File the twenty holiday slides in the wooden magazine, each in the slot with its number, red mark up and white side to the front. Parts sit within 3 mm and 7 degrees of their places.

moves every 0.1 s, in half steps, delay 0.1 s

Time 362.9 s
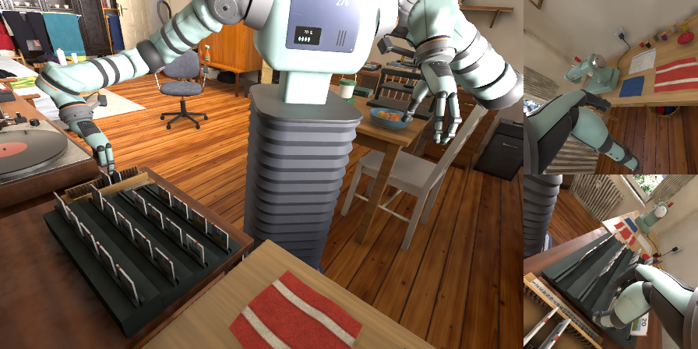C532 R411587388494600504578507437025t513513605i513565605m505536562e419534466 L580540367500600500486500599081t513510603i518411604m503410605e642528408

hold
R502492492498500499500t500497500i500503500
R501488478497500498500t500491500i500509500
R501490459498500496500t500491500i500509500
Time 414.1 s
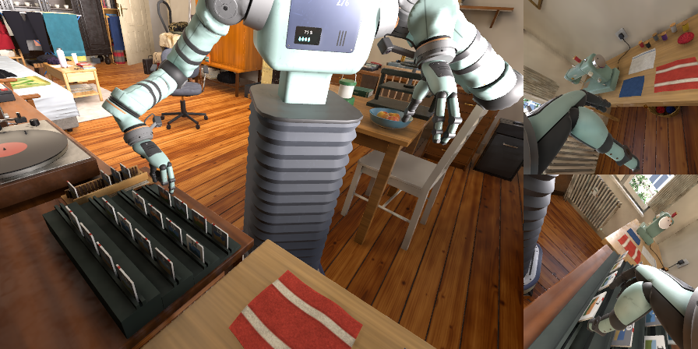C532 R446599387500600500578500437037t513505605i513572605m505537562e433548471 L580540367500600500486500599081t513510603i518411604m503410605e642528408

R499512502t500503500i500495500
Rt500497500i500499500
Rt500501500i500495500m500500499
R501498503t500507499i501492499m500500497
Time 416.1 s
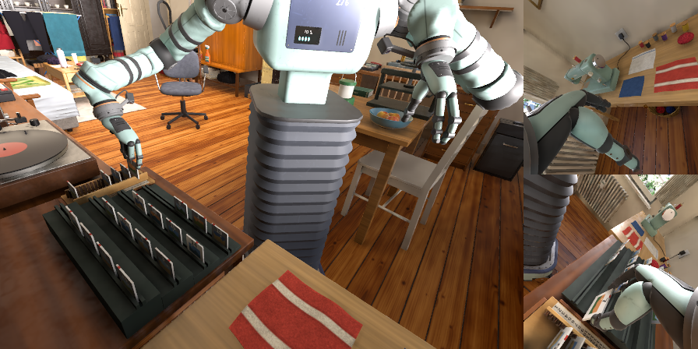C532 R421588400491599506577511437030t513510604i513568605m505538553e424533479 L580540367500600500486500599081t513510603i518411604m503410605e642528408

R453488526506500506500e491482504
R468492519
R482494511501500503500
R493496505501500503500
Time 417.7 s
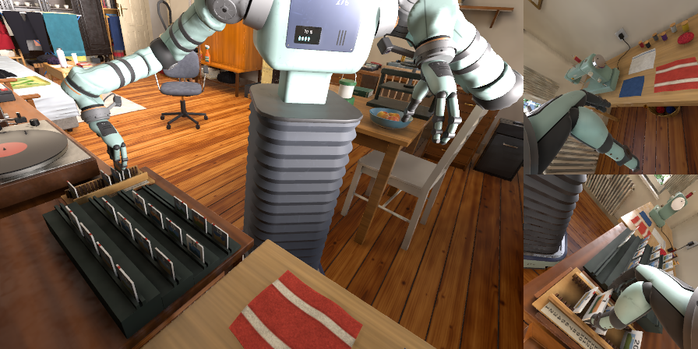C532 R409595407486599510576517437030t513510605i513568605m505538553e425534479 L580540367500600500486500599081t513510603i518411604m503410605e642528408

R504502500497500498500
R502502501494500494500
R498502503492500491500
R497502505491500488500
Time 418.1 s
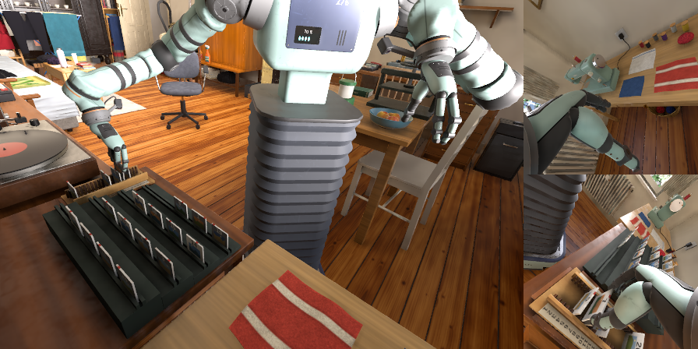C532 R409596407489599508577514437031t513509605i513567605m505538553e425535479 L580540367500600500486500599081t513510603i518411604m503410605e642528408

R496508507490500490500
R496514507492500493500
R497516505496500495500
R498516503498500496500
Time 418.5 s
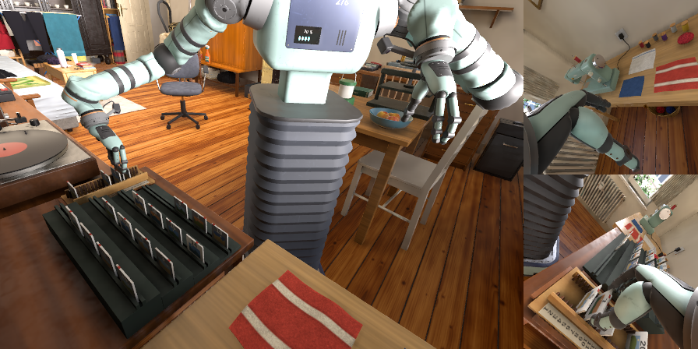C532 R408599408496600501577504437031t513509605i513567605m505538553e427537479 L580540367500600500486500599081t513510603i518411604m503410605e642528408

hold
R502500501
hold
hold
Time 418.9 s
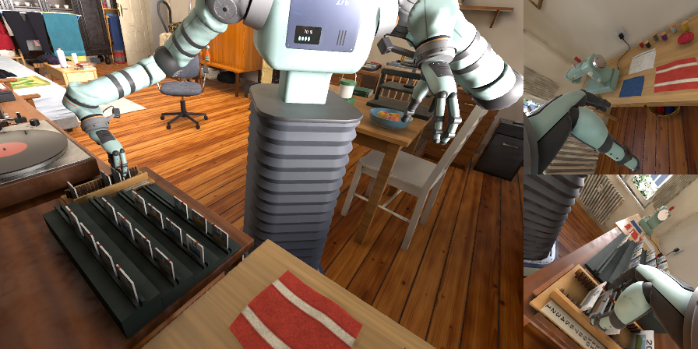C532 R407601408498600500577501437031t513509605i513567605m505538553e428539478 L580540367500600500486500599081t513510603i518411604m503410605e642528408

Rt501507500i500494500
R502498501t500502500i500498500
Rt500499500i500501500
R502494501t500499500i500501500
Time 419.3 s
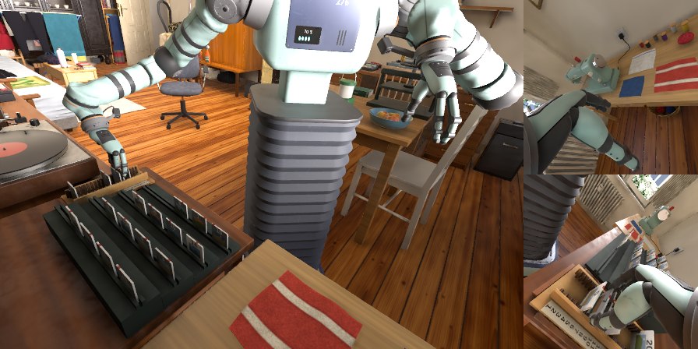C532 R407601408498600500577502437031t513509605i513568605m505538553e428539478 L580540367500600500486500599081t513510603i518411604m503410605e642528408

R502488501t500498500i500502500
R501482503t500498500i500502500
R501474503t500495500i500505500m500500501
R504468498t500497500i500505500m500499504
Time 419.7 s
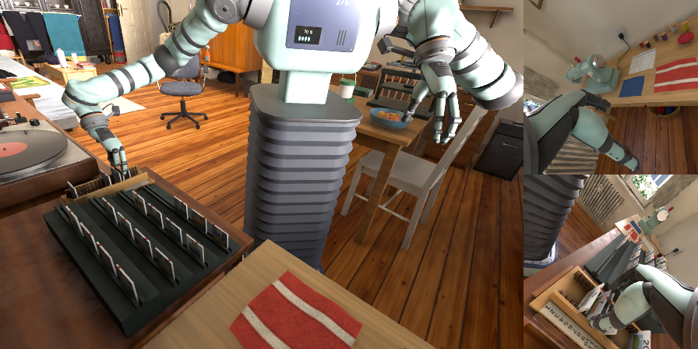C532 R407599408498600500577502437035t513507605i513570605m505538553e427538479 L580540367500600500486500599081t513510603i518411604m503410605e642528408

R517470482m500498506
R532478465m500499506
R543480449499500497500m500500505e497512477
R552480438m500500504
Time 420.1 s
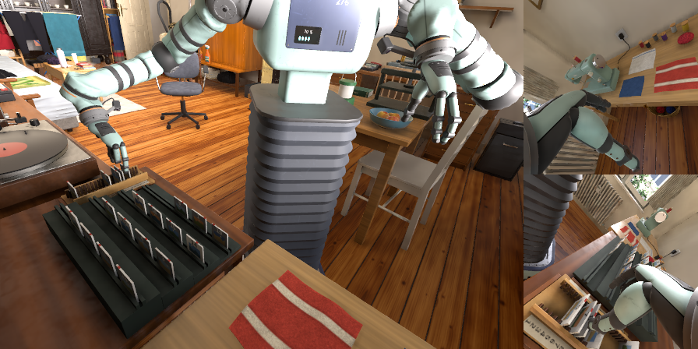C532 R413593401498600500577501437039t513504605i513575605m505536560e426537477 L580540367500600500486500599081t513510603i518411604m503410605e642528408

R557484433
R559488433
R558494434
R554498439499498497500
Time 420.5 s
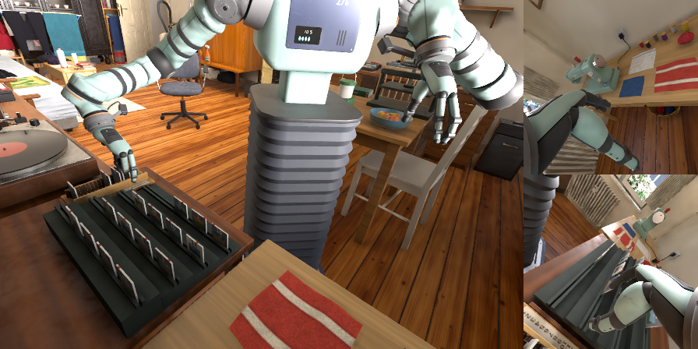C532 R425592387499600500577501437039t513504605i513575605m505536562e424539470 L580540367500600500486500599081t513510603i518411604m503410605e642528408

R546502448e505524455
R537502459
R527502474
R516500484
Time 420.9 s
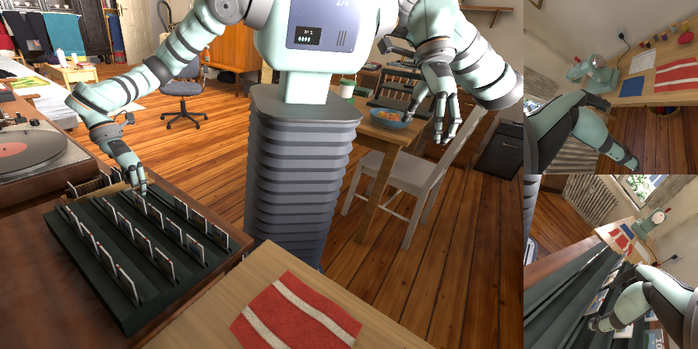C532 R434593376500600500578500437039t513504605i513575605m505536562e425544461 L580540367500600500486500599081t513510603i518411604m503410605e642528408

hold
hold
hold
hold
hold
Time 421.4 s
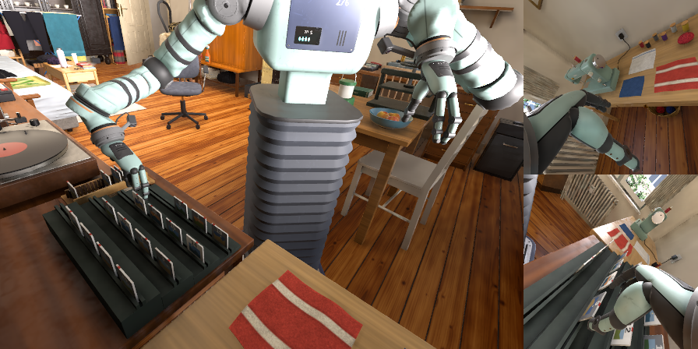C532 R435593375500600500578500437039t513504605i513575605m505536562e425545459 L580540367500600500486500599081t513510603i518411604m503410605e642528408

R502508501t500503499i500494500
R501520503t500509499
R501518503
R502512504t500504500i500495500
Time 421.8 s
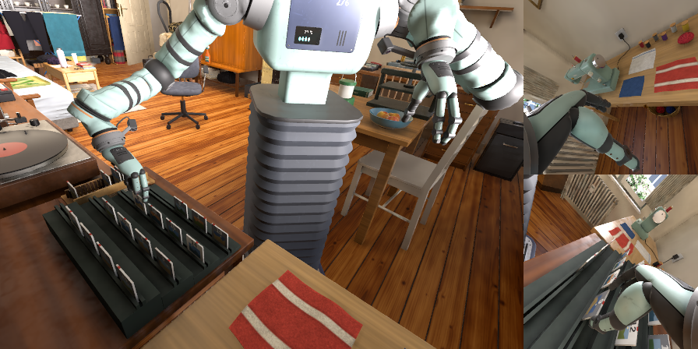C532 R435596375500600500578500437032t513509604i513570605m505536562e426546458 L580540367500600500486500599081t513510603i518411604m503410605e642528408

R503506502t499500500i500497500
R502500501t500504500i500493500m500500499
Rt500508500i500492500m500500497
hold
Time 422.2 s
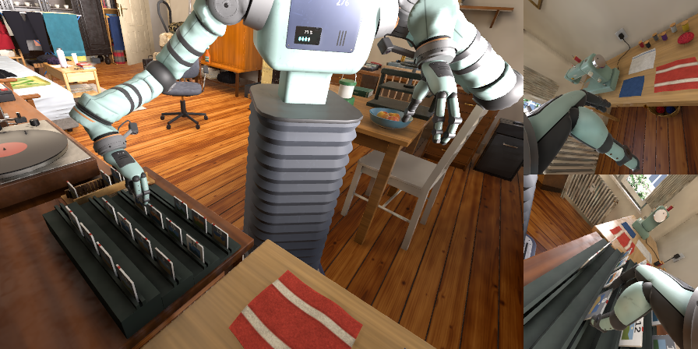C532 R435598375500600500578500437030t513509604i513568605m505536561e427547458 L580540367500600500486500599081t513510603i518411604m503410605e642528408

Rt501509499i501491499m500500497
R501496503m500500497
R501490503
R501480503m500500497
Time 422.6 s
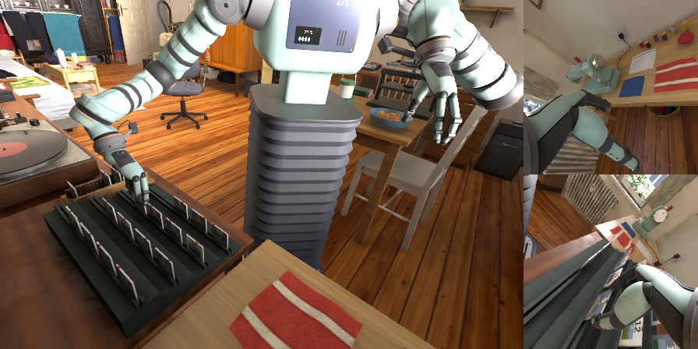C532 R435598375500600500578500437030t513510604i513568605m505536558e427547458 L580540367500600500486500599081t513510603i518411604m503410605e642528408

R502468501
R501462503500504500500
R494472510500522500500m500500498
R486484517502542501500e517506539
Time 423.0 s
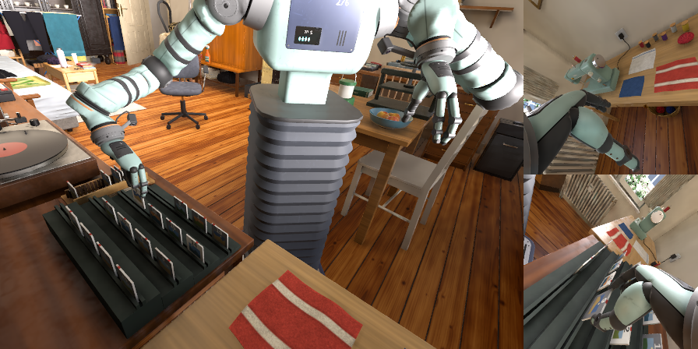C532 R435592375500600500575500434030t513510604i513568605m505536555e425544459 L580540367500600500486500599081t513510603i518411604m503410605e642528408

R480490523502560504500
R478492526502572504500m500501499
R475490527502578501500e544516553
R475490527503578502500e552524542
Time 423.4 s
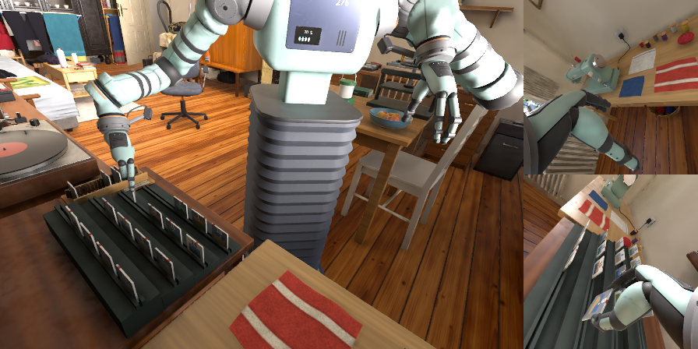C532 R430590380499600503536503407030t513510604i513568605m505537554e429545470 L580540367500600500486500599081t513510603i518411604m503410605e642528408

R475490527503578502500e555528529
R473492526503580502500e556532519
R473492526504580500500e557536505
R473492526504578500500e560538493
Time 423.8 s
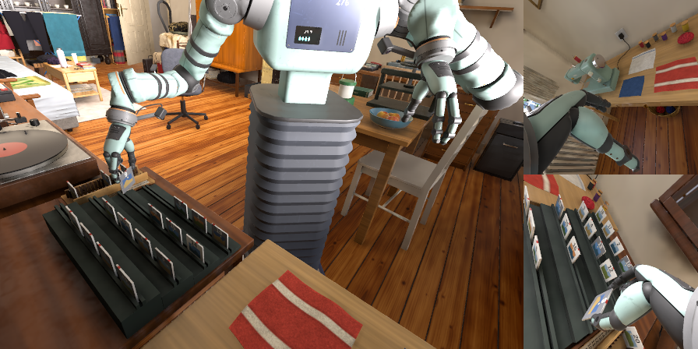C532 R423588386502600506469506405030t513510604i513568605m505537553e444553477 L580540367500600500486500599081t513510603i518411604m503410605e642528408

R473492526504578500500e560540479
R473492526504578500500
R475494527505578499500e547532462
R475494527504578498500e525522464
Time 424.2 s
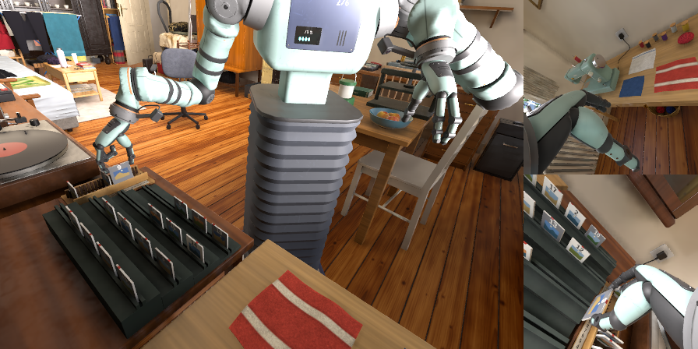C532 R418587391506600506426508434030t513510604i513568605m505537553e454559473 L580540367500600500486500599081t513510603i518411604m503410605e642528408

R475494527504578498500e502512469
R473496526504580498500e496510463
R471494527502580497500e506514450
R472494528502578497500e536526426
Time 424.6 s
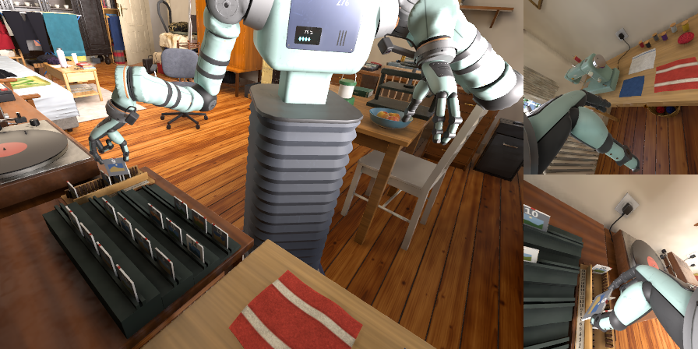C532 R411586398512599501401512496030t513510604i513568605m505537553e457563463 L580540367500600500486500599081t513510603i518411604m503410605e642528408

R475496527502576497500e550528409
R479498525503572495500e545520406
R481496521502562497500e532510417
R486496517501550498500e520504433
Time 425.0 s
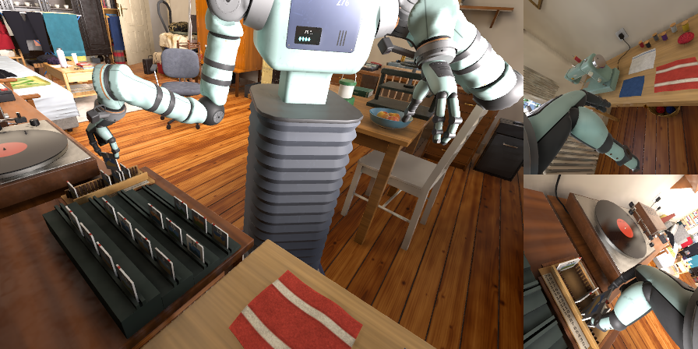C532 R406586403514599495411515543030t513510604i513568605m505537553e465567449 L580540367500600500486500599081t513510603i518411604m503410605e642528408

R491498511501534498500
R495498509501520498500
hold
hold
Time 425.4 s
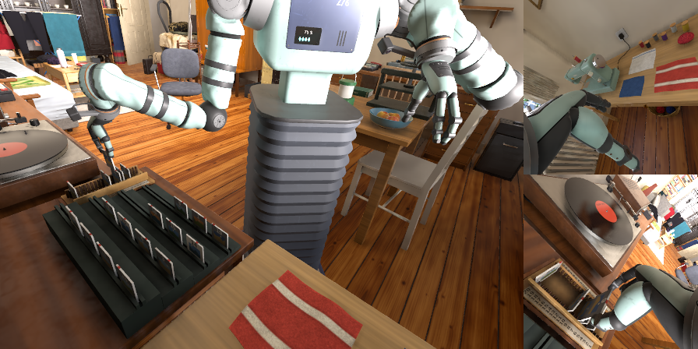C532 R404586405514599492424516563030t513510604i513568605m505537553e469568438 L580540367500600500486500599081t513510603i518411604m503410605e642528408

hold
hold
hold
R497516501
R497534501499498502500
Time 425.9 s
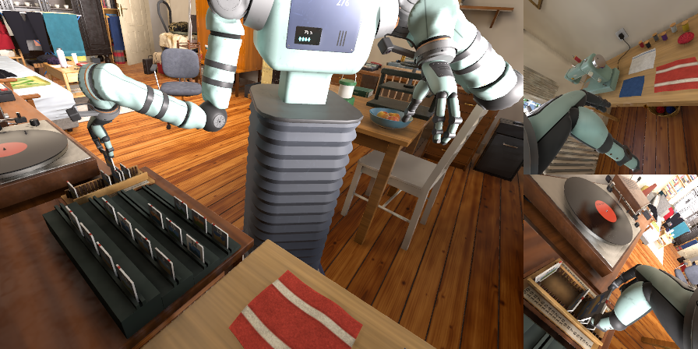C532 R404586405513599492424515563030t513510604i513568605m505537553e469568438 L580540367500600500486500599081t513510603i518411604m503410605e642528408

R499532502
R500524504
R498516503
R499508502
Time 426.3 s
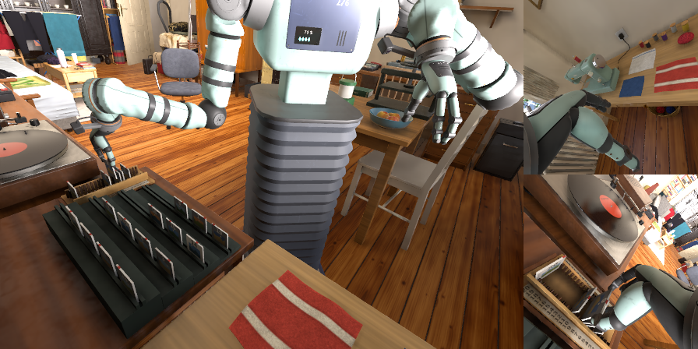C532 R403594405513599492423515562030t513510604i513568605m505537553e467568443 L580540367500600500486500599081t513510603i518411604m503410605e642528408

R499504502
R498502503
R498502503501500503500e493498512
R501502503503500506500
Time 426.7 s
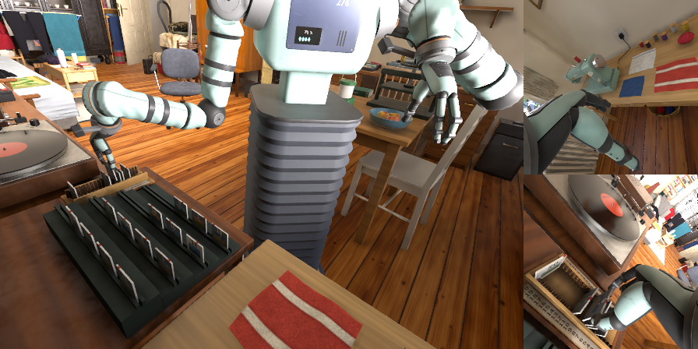C532 R402595405513599492423515562030t513510604i513568605m505537553e467568445 L580540367500600500486500599081t513510603i518411604m503410605e642528408

R504504500508500509500
R505506499511500513500
R506508497509500512500
R508514498507500508500
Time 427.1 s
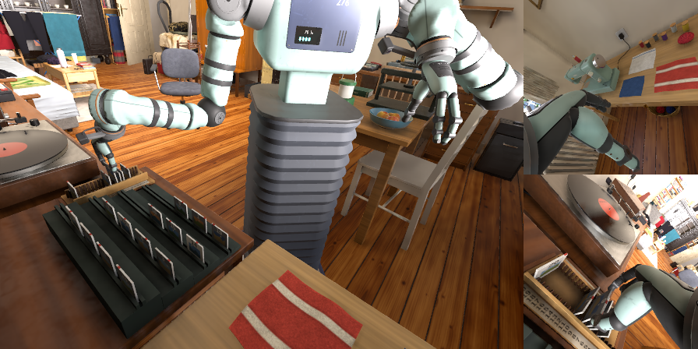C532 R403597405504600498422505562030t513509604i513567605m505537553e466568447 L580540367500600500486500599081t513510603i518411604m503410605e642528408

R505518499504500505500
R503518499502500504500
R502510501
hold
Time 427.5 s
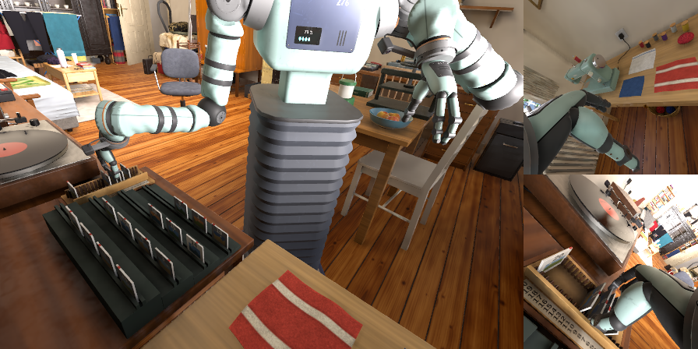C532 R404601404501600502422499563030t513509604i513567605m505537553e467568448 L580540367500600500486500599081t513510603i518411604m503410605e642528408

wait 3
Rt500505500i500496500
Rt501500500i500499500
Rt500499500i500501500
R502494501t500498500i500502500
R502488501t500498500i500502500
